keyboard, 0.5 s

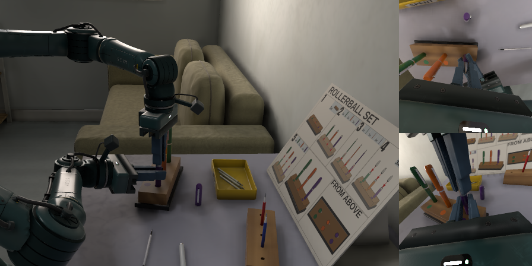R -75 469 856, 89 19 42, 43 -1 -90, 13. L -75 428 856, 0 100 1, -31 0 -95, 11. Base. Camera 548, 2 39 92, 100 -5 0

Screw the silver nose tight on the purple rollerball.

R> x12 L> q7 z12
